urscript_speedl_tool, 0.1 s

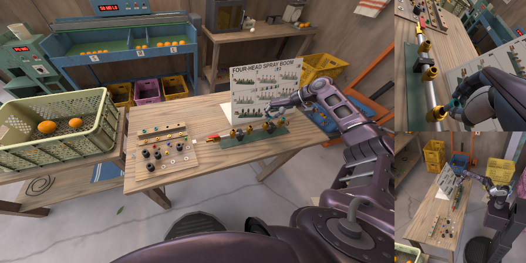R 344 444 435, 0 100 0, -85 0 53, 12, tips 12 28 104, 20 52 105, 5 52 105, -8 36 47, -18 35 43. Base. Head -9 52. Camera 567, 0 79 61, 100 0 0

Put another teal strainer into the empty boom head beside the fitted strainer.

speedl(in_tool([0.000, -0.022, 0.015, -0.05, -0.07, 0.00]), a=5)
rq_move(255)
set_thumb([0.000, 0.000, 0.000])
set_index([0.000, 0.000, 0.000])
set_middle([0.000, 0.000, 0.000])
set_ring([0.000, 0.000, 0.000])
set_little([0.000, 0.000, 0.000])
set_base([0.000, 0.000, 0.00])
set_head([0.00, 0.00])
